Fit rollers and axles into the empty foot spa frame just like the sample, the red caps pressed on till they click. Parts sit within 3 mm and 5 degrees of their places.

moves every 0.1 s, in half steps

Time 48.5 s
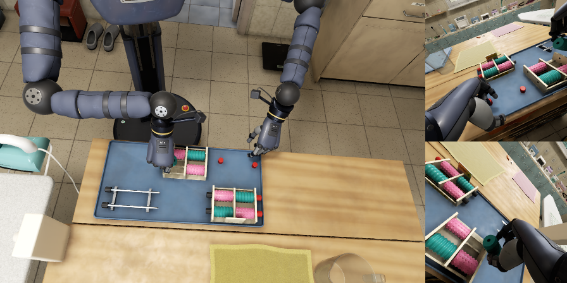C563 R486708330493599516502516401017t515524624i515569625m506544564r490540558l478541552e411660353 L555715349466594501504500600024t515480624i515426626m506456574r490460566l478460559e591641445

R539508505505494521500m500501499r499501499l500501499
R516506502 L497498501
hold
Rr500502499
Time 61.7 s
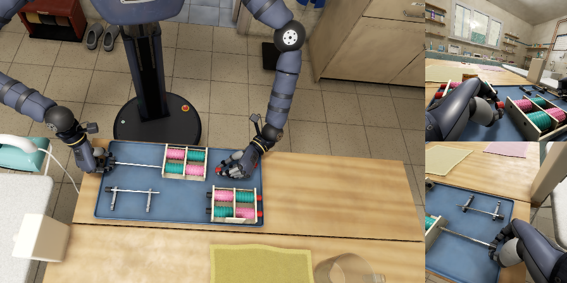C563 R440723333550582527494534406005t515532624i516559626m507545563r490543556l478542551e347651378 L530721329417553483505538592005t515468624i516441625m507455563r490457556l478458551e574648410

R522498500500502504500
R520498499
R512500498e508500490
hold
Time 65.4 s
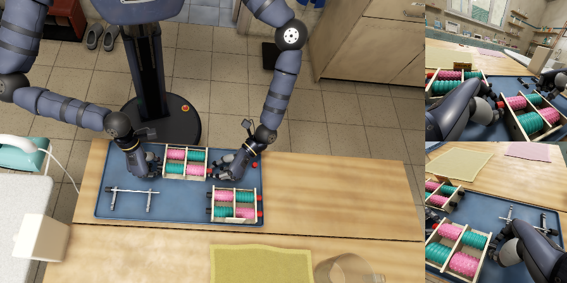C563 R478723331549583527494534406005t515533624i515560626m507545563r490543556l478542551e379668366 L522724329419559497507515599005t515468624i516441625m507455563r490457556l478458551e573644406

hold
hold
R502500501t501512497i502487496 L499500502t501488496i502511496
Rt500503499i500496499 Lt500496499i500503499
Rt500499500i500501500 Lt500501500i500499500
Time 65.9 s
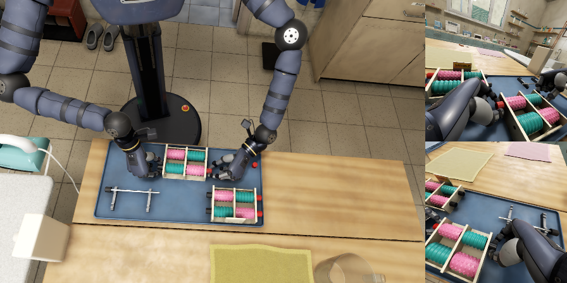C563 R478723331549583527494534406006t515532625i515560626m507545563r490543556l478542551e379668366 L522724329419559497507515599006t515469624i516440626m507455563r490457556l478458551e573644406

Rt501498500i500502500 Lt500502500i500498500
Rt501497500i500503500 Lt501503500i500497500
R497500501t500496500i499505500m500500501 Lt500504500i499495500m500500501
R487500501t500495500i500507499m500501503r500499502l500498504 L509498499t500506500i499493500m500500502r500502503l500502504
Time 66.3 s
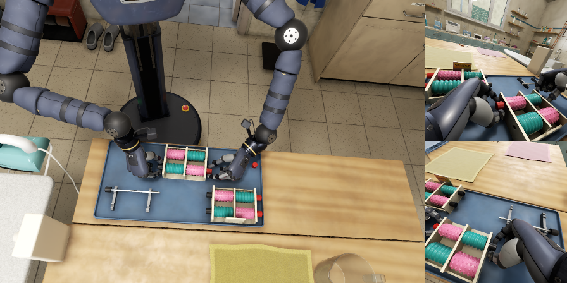C563 R478723331549583527494534406012t515528625i515565626m507545564r490543556l478542551e379668366 L523724329419558497507515599012t515472624i515436626m507455563r490457556l478458551e573644406

R473500502498502499500i500505499m500499506r500498506l500499503e473490504 L522498500501500498500t500503500m500501507r500502506l500501503
R470500510487502490500m500499504r500498504l501498506 L524498505504498495500i500497500m500501504r500501504l501502506
R477498519475502482500m499498506r500498506l501499504 L519496512508498490500m499501507r500500502l501501504
R485498526468502477500m499499505r500499505l501499504 L512492520512498485500m499500505r500500502l501501504e525468518
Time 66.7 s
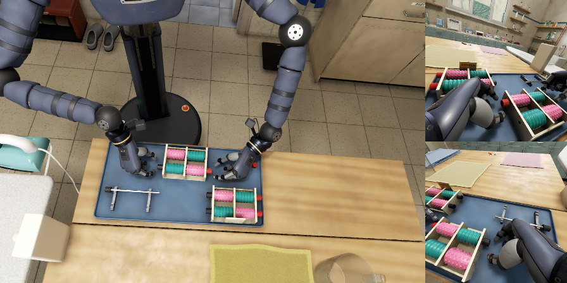C563 R473723333557581515495522403016t515526625i515569625m506543570r490540562l479539557e370668371 L527723330422563499507510599016t515475624i515431626m506457570r490459561l479461557e575641407

R493498529464504473500i500499500m500500505r500499505 L505492526516496482500m500500505
R502498527465504475500m500500502r500500502l500500502 L500494522513496484500m500500502r500500502
R507500520473502481500m500500502r500500501 L498496516509498488500m500500502r500500502l500500501
R509502510485502488500m500500501 L496498509505500493500r500500502
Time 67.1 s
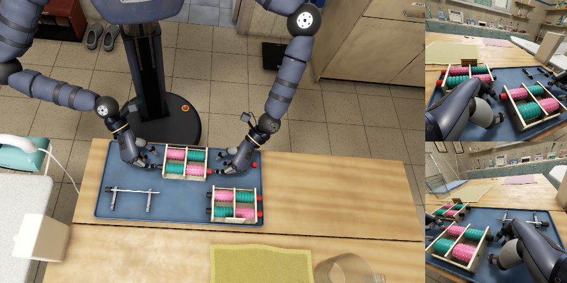C563 R474722338570572497495501400015t515525625i515568625m506543574r490540566l479539560e365675385 L528722335429571503505501600016t515475624i515431626m506457573r490459564l478461559e579634410

R507502503 L495500502503500497500r500500502
R509500499498500499500 L491500501r500500502
R509500499 L488500502
R512500503 L487500501
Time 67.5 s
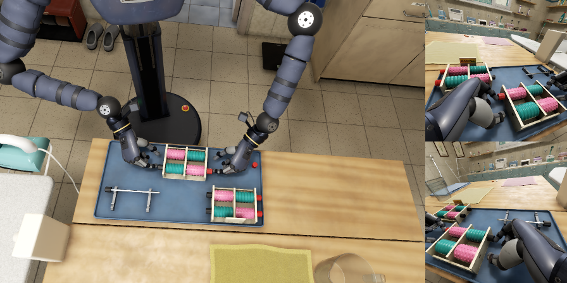C563 R475722337570571495494499400015t515525625i515568625m506543574r490540566l479539560e366677386 L526722335430571503504500600016t515475624i514431626m506457574r490459566l478461559e579633410

R519500506 L480500501
R526500506 L473500502
R530498505e520508488 L468500505i501501500
R534498507i501500501 L464500503
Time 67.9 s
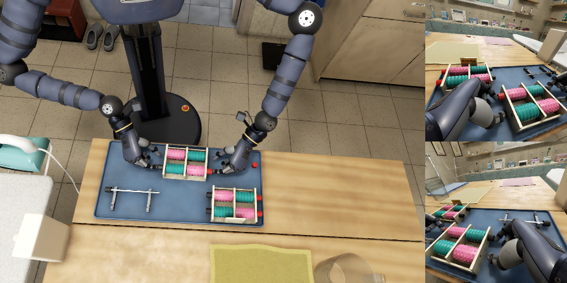C563 R476723337569572494492499400016t515525625i514569625m506543574r490540566l479539560e367678386 L526722335431573501502500600016t515475624i514431625m506457574r490459566l478461559e580633410

R533496509 L462502502
R533496509
R532498506 L465502506
R522498504i502498501 L474500505
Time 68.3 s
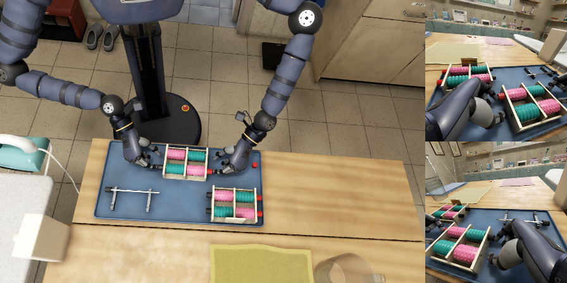C563 R476722338569572493491499400016t515525625i514570625m506543574r490540566l479539560e368678386 L526722335431573501501500600016t515475624i514431625m506457574r490459566l478461559e580633411

R509498504 L488500504
R497498501i502497500 L500500500i502502500
R487500499 L510502497
R483500500i501497500 L511502489
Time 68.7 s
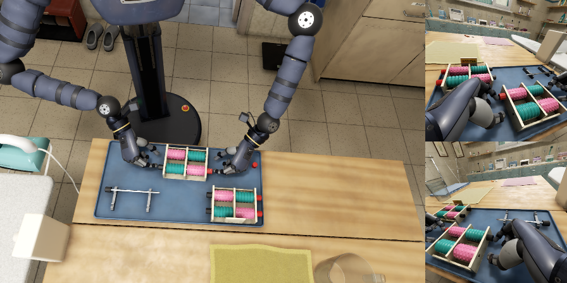C563 R474722338570571495494499400015t515525625i516568626m506543574r490540566l479539560e365677386 L528722335430571503504500600015t515475624i516432625m506457574r490459566l478461559e580633410

R483500500i499500500 L507502483i499500500
R489500500 L501502477
R494500500 L495502474
L488502482
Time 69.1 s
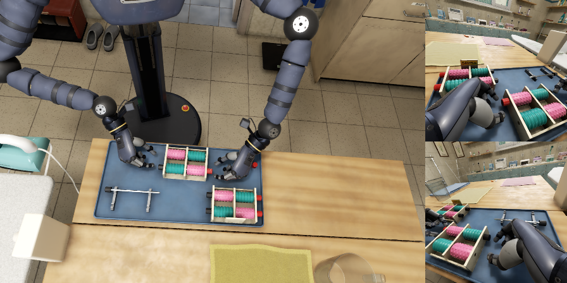C563 R472722338570571496495499400015t515525625i515568626m506543574r490540566l479539560e363676387 L528723330430571503505500600015t515475624i515432625m506457574r490459566l478461559e576633406

L481502493
R499500502 L481500499
L483500500
L489500500
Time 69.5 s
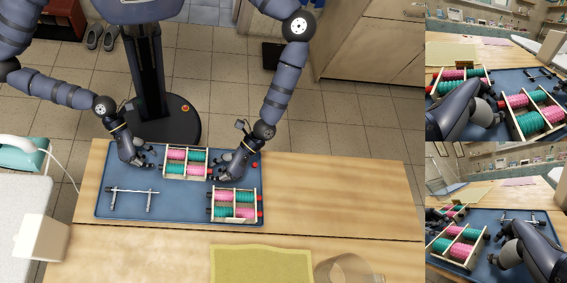C563 R472722338570571496495499400015t515525625i515568626m506543574r490540566l479539560e363675387 L523723329430571503505500600015t515475624i515432625m506457574r490459566l478461559e575634405

hold
hold
hold
Lt500495500i500505500
hold
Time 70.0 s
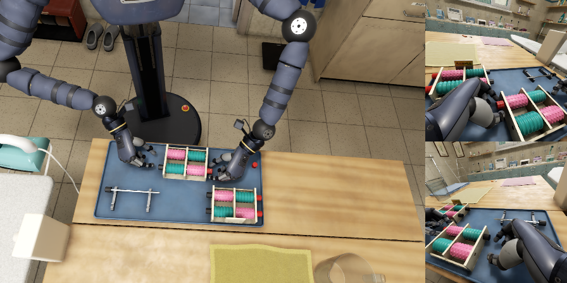C563 R472722338570571496495499400015t515525625i515568626m506543574r490540566l479539560e363675387 L523723329430571503505500600012t515473624i515434625m506457574r490459566l478461559e575634405

L500500500499500502500i500505500
Lt499496500i500505500
Lt499496500i500505500
L502500501t500496500i500501500
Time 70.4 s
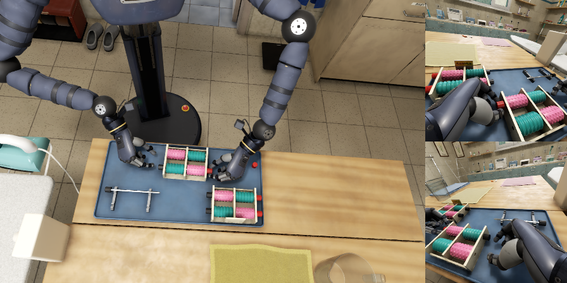C563 R472722338570571496495499400015t515525625i515568626m506543574r490540566l479539560e363675387 L523723329429570503505500600006t515468625i515438626m506457574r490459566l478461559e575635405

L506500500t500499500i500502500
L511500500t501494498i502509497m500500499r500500499
L511500500t501488496i503515495m500500497r500500497l501500497
L509500499t501484494i503518493
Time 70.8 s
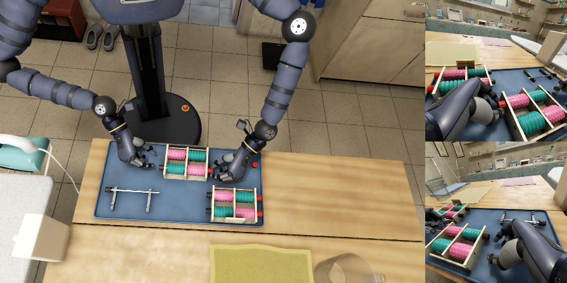C563 R472722338570571496495499400015t515525625i515568626m506543574r490540566l479539560e363676387 L525723329429570503505500600005t516468624i516440625m506457573r490459565l478461559e575635405

Li502516494m500500497r500500497
Lm500500497r500500497l501499497
Lt501484495m500500497
Lm500500497r500500497
R498498499 Lt501488496i502512496l500500499
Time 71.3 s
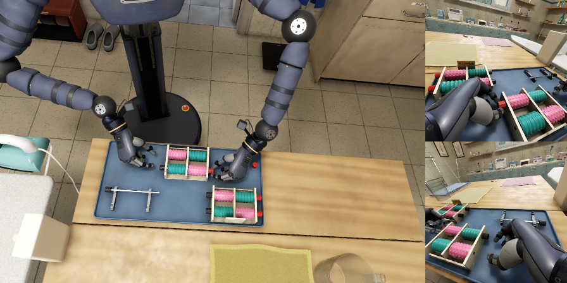C563 R472722338570571496495499400015t515525625i515568626m506543574r490540566l479539560e363675387 L525723329429570503505500600004t515467624i516440625m506456569r490459560l479460554e575634405

R494486500 L502500501t500496499i500504499m500500501r500500501l500501500
R484476496502500501500 Lt500501500i500499500l500500501
R465472480505498509500e472458472 Lt500502500i500498500
R447476460507498514500e466438456 L502498501t500503500i500497500
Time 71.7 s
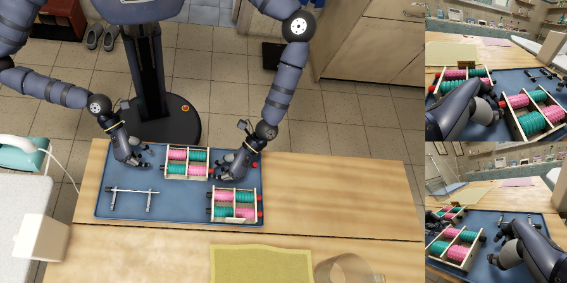C563 R468718336569573497495501400015t515525625i515568626m506543574r490540566l479539560e359671384 L525723329429570503505500600007t515469624i516438625m506456569r490460561l479460555e575634405

R438482445510498517500 L504486500t500504500i500496500
R436488440512496520500 L506472500501500498500t500505500i500494500m500500502r500500502l500500502
R436490440513496522500 L514454501498500493500t500503500
R436490440513496522500 L520444504500500485500m500500502r500500502l500500503
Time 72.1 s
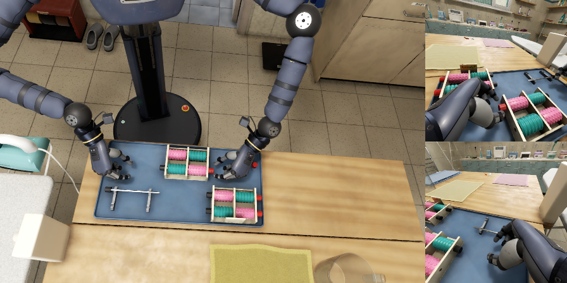C563 R453716324557582505497509400015t515525625i515568626m506543574r490540566l479539560e353656375 L527717329431572503504501600015t515474624i516433625m506456571r490460563l478460557e578629406

R437488441511496522500 L523458507500500474500i499499500m500500502r500500502
R440490444512496520500 L525482508499500463500m500500502r500500502
R454494458509498514500 L529496509499500452500m500500502r500500502l500500501
R474496474505500509500 L530500510498500445500
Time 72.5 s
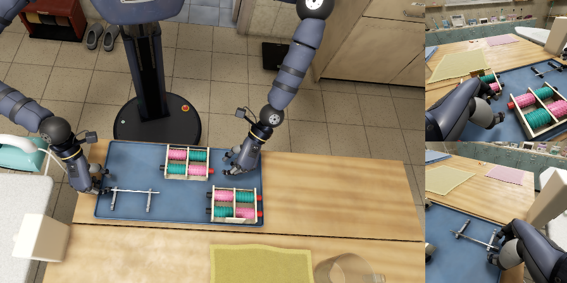C563 R440714312545588513497516401015t515525625i515568626m506543574r490540566l479539560e351647370 L534712331453588502504500600015t515474624i515432625m506456573r490460565l478460559e579615406

R489498489502500505500 L532500513499500444500
L533500513499500444500l501501501
L534502511499500444500e480468481
L532504511499500444500e489492489
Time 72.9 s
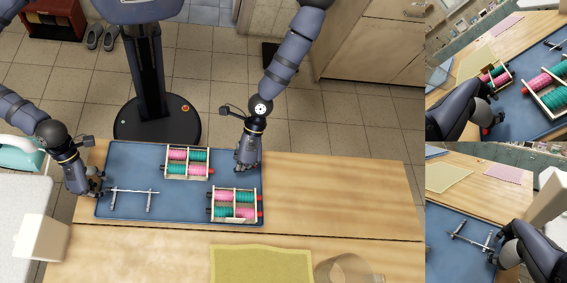C563 R439713311543589514497517402015t515525625i515568626m506543574r490540566l479539560e352647370 L543713333493600500504500600015t515474624i515432625m507456574r490460566l479461560e575605402

L530506512499500444500e493510491
L532508513499500444500e497526492
L532508511499500444500e498542493
L534508511497498443500e497550492
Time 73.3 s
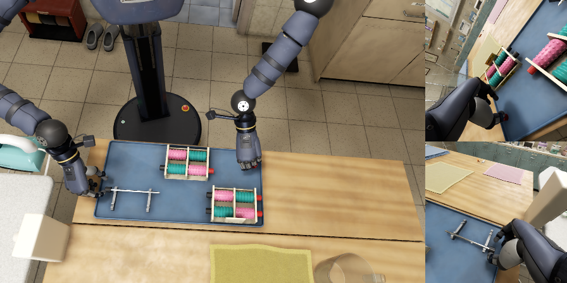C563 R439713311543589514497517402015t515525625i515568626m506543574r490540566l479539560e352646370 L551714335535594499504500600015t515474624i515432625m507456574r490460566l479461560e575610401

Re501502498 L534508511496498445500e496560494
L532508511497500447500e493562495
L525506508498500461500e494546498
L515504506499500476500e494530498
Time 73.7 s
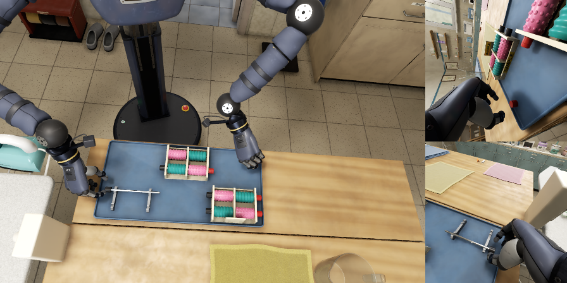C563 R439713311543589514497517402015t515525625i515568626m506543574r490540566l479539560e352647369 L559715338567574498503500600015t515474624i515432625m507456574r490460566l479461560e574622400

L508502501501498487500e493514495
hold
L500500500500500500500
hold
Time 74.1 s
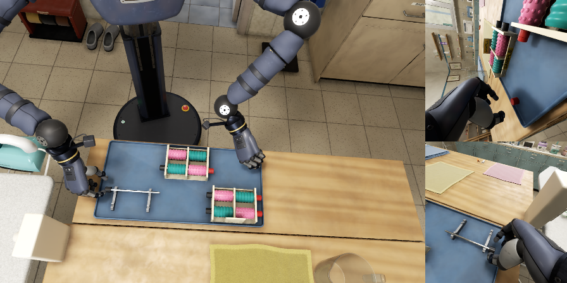C563 R439714311543589514497517402015t515525625i515568626m506543574r490540566l479539560e352647370 L560715338571571498503500600015t515474624i515432625m507456574r490460566l479461560e573624399

hold
L500506500
L500516500e503522508
L500526500e504540512
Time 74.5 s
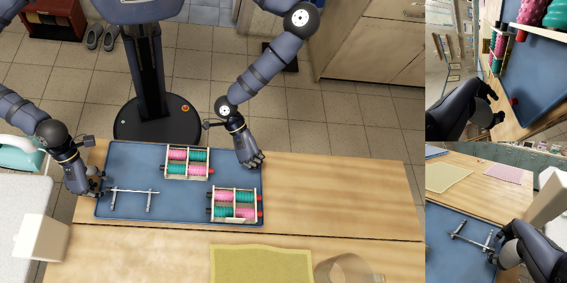C563 R439713311543589514497517402015t515525625i515568626m506543574r490540566l479539560e352647370 L560717338571571498503500600015t515474624i515432625m507456574r490460566l479461560e573626400

L502532501e503544514
L500534500e501542513
L500534500e500544515
L500524500e501534513
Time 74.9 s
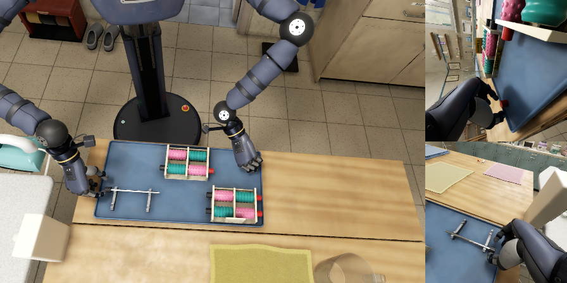C563 R439714311543589514497517402015t515525625i515568626m506543574r490540566l479539560e352647370 L560724338571571498503500600015t515474624i515432625m507456574r490460566l479461560e573636403

L500514500497500501500e502522512
hold
L500502500500500500500
hold
